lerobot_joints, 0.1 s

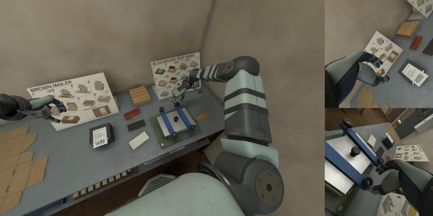R joints 118 34 1 72 -30 -55 -92, 525 -311 140, 0 0 -100, 4 100 0, 44, tips 13 11 104, 20 67 105, 5 68 105, -9 34 55. L joints 161 47 36 118 50 -10 -34, 485 242 348, 0 0 -100, -99 17 0, 36, tips 12 -15 104, 20 -63 105, 6 -63 105, -8 -34 55. Torso joints 818. Base. Head -23 53. Camera 125 -30 694, 56 -23 -80, -39 -92 0
{"right_j1.pos": 118.1, "right_j2.pos": 33.7, "right_j3.pos": 1.1, "right_j4.pos": 71.5, "right_j5.pos": -30.3, "right_j6.pos": -55.5, "right_j7.pos": -92.1, "right_grip.pos": 55, "right_thumb_x.pos": 12.5, "right_thumb_y.pos": 11.1, "right_thumb_z.pos": 104.3, "right_index_x.pos": 19.8, "right_index_y.pos": 67.5, "right_index_z.pos": 105.2, "right_middle_x.pos": 5.5, "right_middle_y.pos": 67.8, "right_middle_z.pos": 105.0, "right_ring_x.pos": -8.7, "right_ring_y.pos": 34.1, "right_ring_z.pos": 55.3, "left_j1.pos": 161.0, "left_j2.pos": 46.5, "left_j3.pos": 36.3, "left_j4.pos": 118.1, "left_j5.pos": 50.3, "left_j6.pos": -10.4, "left_j7.pos": -33.7, "left_grip.pos": 44, "left_thumb_x.pos": 12.3, "left_thumb_y.pos": -15.2, "left_thumb_z.pos": 104.3, "left_index_x.pos": 20.2, "left_index_y.pos": -63.2, "left_index_z.pos": 105.3, "left_middle_x.pos": 5.6, "left_middle_y.pos": -63.5, "left_middle_z.pos": 105.4, "left_ring_x.pos": -8.3, "left_ring_y.pos": -34.0, "left_ring_z.pos": 55.0, "t1.pos": 818.4, "forward.pos": 0.0, "left.pos": 0.0, "turn_left.pos": 0.0, "pan.pos": -22.8, "tilt.pos": 52.6}

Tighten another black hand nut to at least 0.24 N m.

{"right_j1.pos": 117.6, "right_j2.pos": 33.6, "right_j3.pos": 1.3, "right_j4.pos": 71.3, "right_j5.pos": -30.3, "right_j6.pos": -55.1, "right_j7.pos": -92.1, "right_grip.pos": 55, "right_thumb_x.pos": 13.0, "right_thumb_y.pos": 10.6, "right_thumb_z.pos": 104.3, "right_index_x.pos": 20.0, "right_index_y.pos": 67.6, "right_index_z.pos": 105.2, "right_middle_x.pos": 5.4, "right_middle_y.pos": 67.1, "right_middle_z.pos": 105.0, "right_ring_x.pos": -8.7, "right_ring_y.pos": 34.2, "right_ring_z.pos": 54.9, "left_j1.pos": 161.1, "left_j2.pos": 46.6, "left_j3.pos": 36.3, "left_j4.pos": 118.2, "left_j5.pos": 50.4, "left_j6.pos": -10.4, "left_j7.pos": -33.7, "left_grip.pos": 44, "left_thumb_x.pos": 12.2, "left_thumb_y.pos": -15.4, "left_thumb_z.pos": 104.2, "left_index_x.pos": 20.3, "left_index_y.pos": -63.3, "left_index_z.pos": 105.3, "left_middle_x.pos": 5.5, "left_middle_y.pos": -63.7, "left_middle_z.pos": 105.3, "left_ring_x.pos": -8.3, "left_ring_y.pos": -34.1, "left_ring_z.pos": 54.6, "t1.pos": 818.5, "forward.pos": 0.0, "left.pos": 0.0, "turn_left.pos": 0.0, "pan.pos": -22.8, "tilt.pos": 52.6}
